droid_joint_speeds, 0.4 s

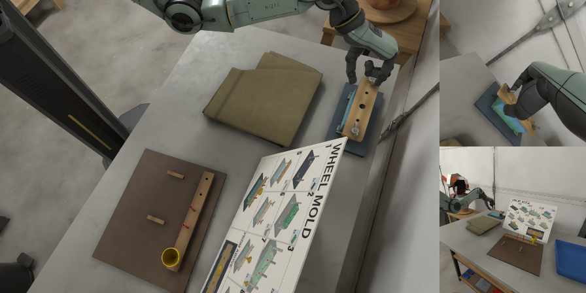R joints 40 45 61 -22 -63 5, 641 -571 93, -14 -30 -94, 67 -73 14, 24, tips 19 26 148, 20 87 150, 8 52 90, -13 48 79. Torso joints 588. Base. Camera 120 -783 714, 13 39 -91, 85 -52 -10

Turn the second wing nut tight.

[-0.09, -0.17, 0.32, -0.04, -0.17, 0.02, 0.79, 0.000, 0.000, 0.000, 0.000, 0.000, 0.000, 0.000, 0.000, 0.000, 0.000, 0.000, 0.000, 0.000, 0.000, 0.000, -0.002]
